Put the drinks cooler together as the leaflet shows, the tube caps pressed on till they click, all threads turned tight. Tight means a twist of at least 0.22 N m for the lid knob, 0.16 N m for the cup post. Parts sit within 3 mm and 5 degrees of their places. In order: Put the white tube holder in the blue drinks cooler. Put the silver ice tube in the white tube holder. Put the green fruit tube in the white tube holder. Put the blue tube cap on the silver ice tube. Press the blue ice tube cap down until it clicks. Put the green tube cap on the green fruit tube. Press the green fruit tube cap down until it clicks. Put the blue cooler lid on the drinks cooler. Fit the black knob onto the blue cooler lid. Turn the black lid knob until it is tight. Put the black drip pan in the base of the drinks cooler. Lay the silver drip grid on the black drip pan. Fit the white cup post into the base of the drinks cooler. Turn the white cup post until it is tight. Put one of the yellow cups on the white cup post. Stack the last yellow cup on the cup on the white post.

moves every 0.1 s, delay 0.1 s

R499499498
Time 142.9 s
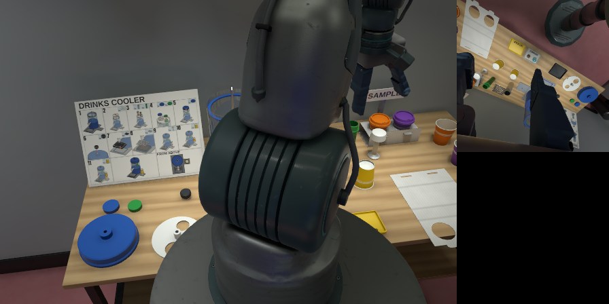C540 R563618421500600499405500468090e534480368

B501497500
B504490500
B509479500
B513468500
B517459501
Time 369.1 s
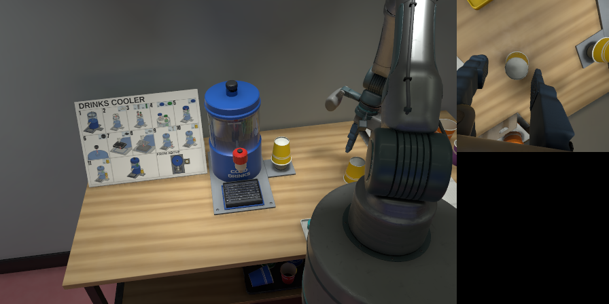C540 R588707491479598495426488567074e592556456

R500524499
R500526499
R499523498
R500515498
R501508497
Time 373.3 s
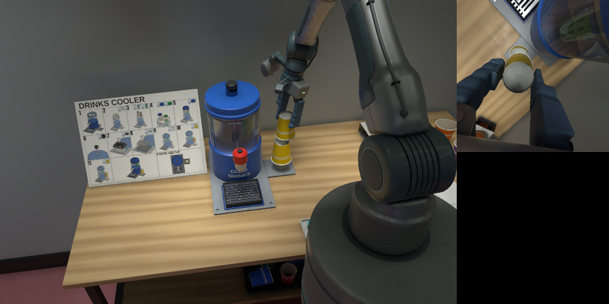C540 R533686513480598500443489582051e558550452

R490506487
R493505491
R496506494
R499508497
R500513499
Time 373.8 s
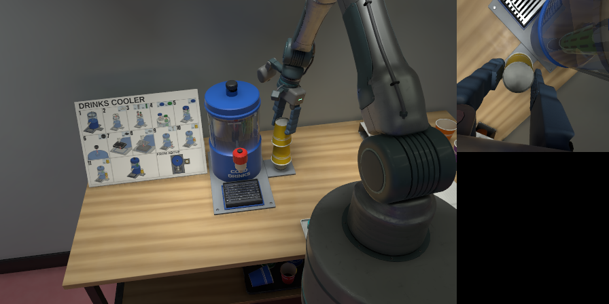C540 R530689509479598499443488582051e556550452

R500518500
R500525500
R500530499
R500525499
R500516499
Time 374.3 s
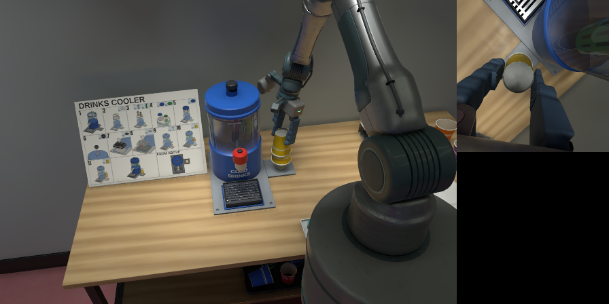C540 R530702509479598499443489582051e555557458

R501507499
R501504498
hold
hold
hold
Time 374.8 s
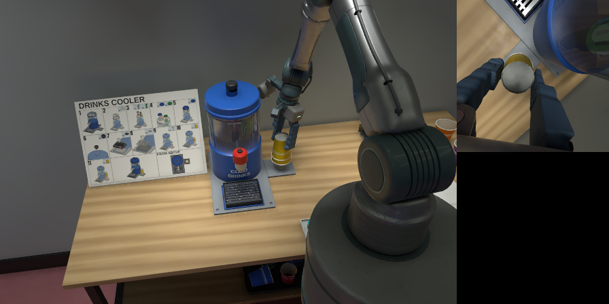C540 R530705509479598500443488582052e554561460

R500500498500500500512
hold
hold
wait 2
R499497500
R498493501
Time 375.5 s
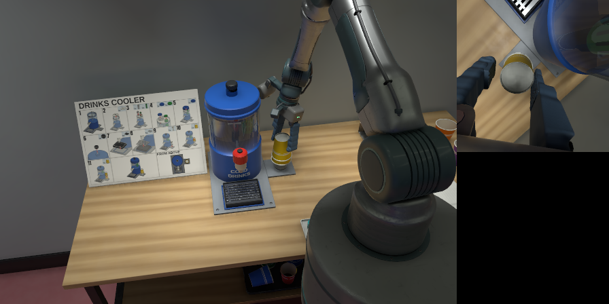C540 R530705509479598500443488582064e554561460

R498481502
R501469501
R510465499500499500500
R519468500
R527468502
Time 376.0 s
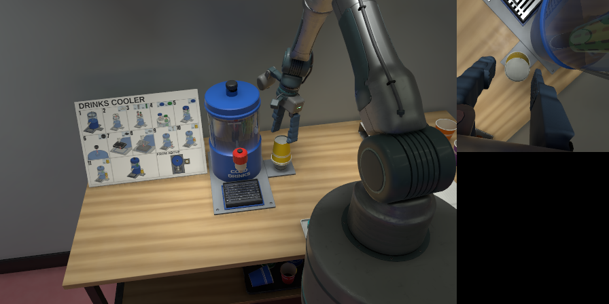C540 R530695510479598500443488581064e556554455

R530465504
R527468503500501500500
R520476501
R510487500
hold
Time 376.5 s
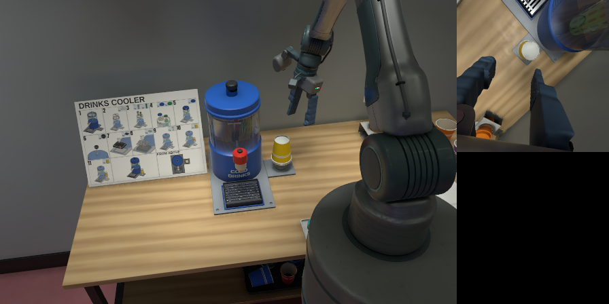C540 R543681512478598500444488582064e564546449

hold
hold
hold
hold
hold
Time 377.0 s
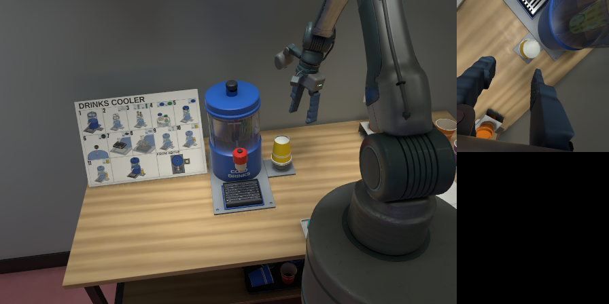C540 R544679512479598499443488582064e565545448

hold
hold
hold
hold
hold
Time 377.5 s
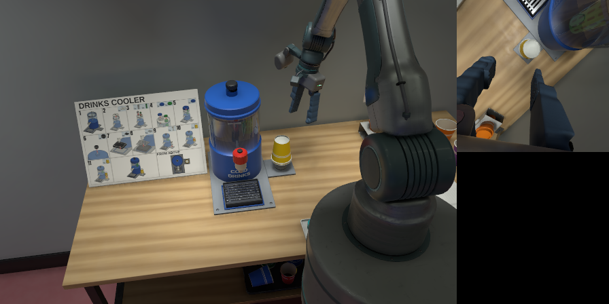C540 R544679512479598499443488582064e565545448

done
